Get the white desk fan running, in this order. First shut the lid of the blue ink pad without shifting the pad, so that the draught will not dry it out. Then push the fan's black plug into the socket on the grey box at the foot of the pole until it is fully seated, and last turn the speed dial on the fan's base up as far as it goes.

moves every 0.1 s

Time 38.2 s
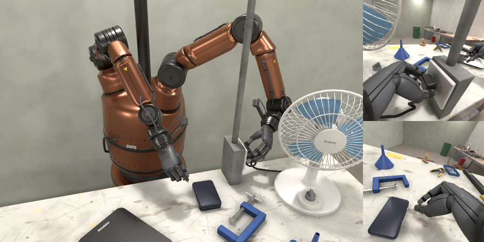C533 R507663423555583496494499400000t513531605i513548606m505537562r492534556e445585503 L559662454420557481478501597030t511482604i517440605m503439605r489442602e561574511

L497501499
R500500500 L497501499
hold
L497501499500501501500
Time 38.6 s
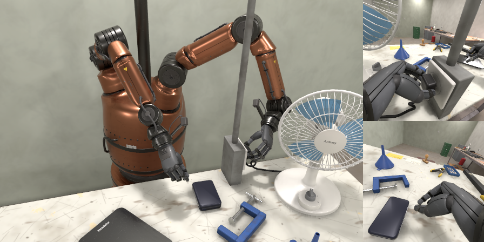C533 R507663423555583496494499400000t513531605i513548606m505537562r492534556e445585503 L559662454420556481478501597030t512482604i517440605m503439605r489442602e561575511

R500499500 L495501499
L493502498
L491501497
L489501497
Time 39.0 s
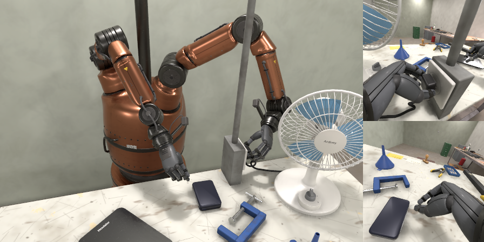C533 R508663423555583496494499400000t513531605i513548606m505537562r492534556e445585503 L559662454420557481478501597030t511482604i516440605m503439605r489442601e561574510

L487502496
L485502496500501502500
R499500499 L483502496
R498500499 L480502494
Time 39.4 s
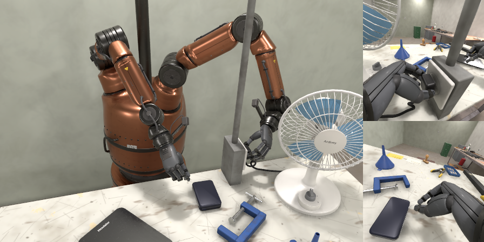C533 R508663423555583496494499400000t513531605i513548606m505537562r492534556e445585503 L558662454420557480477501597030t510482604i516440605m503439605r488442601e560574510

L478502494
L478502494
L480503494
hold
hold
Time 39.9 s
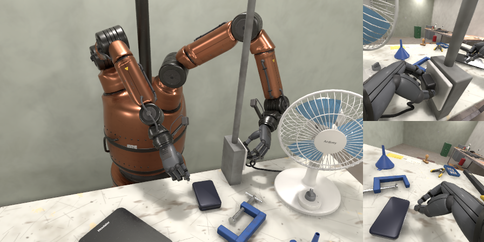C533 R508663423555584496494499400000t513531605i513548606m505537562r492534556e445585503 L557662453421558480476501597030t511483604i516440605m503440605r488442601e559573510

L484502495
R498500499 L488502497
L492502497
L495502498
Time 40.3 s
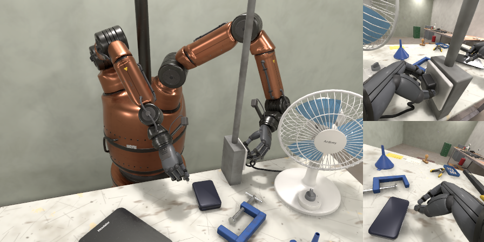C533 R507663423555583496494499400000t513531605i513548606m505537562r492534556e445585503 L558662453420557481477501597030t511483604i516440605m503440605r488443601e560573510

L498502499
R499500499 L500502500
L501501500
R500500500
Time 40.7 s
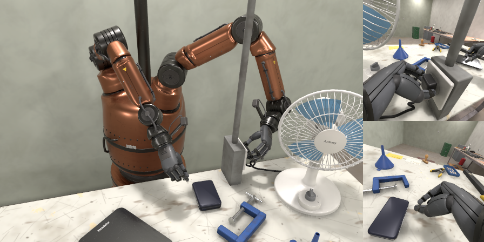C533 R507663423555583496494499400000t513531605i513548606m505537562r492534556e445585502 L558662453419556481478501598030t512483604i517440605m503440605r489443601e560575510

hold
hold
L499501500t502477493i500513496m500506498
L500501500t500492498i500505499m500502499r500501500
R499500500 L506501502t500501500i500499500m500499500r500499500
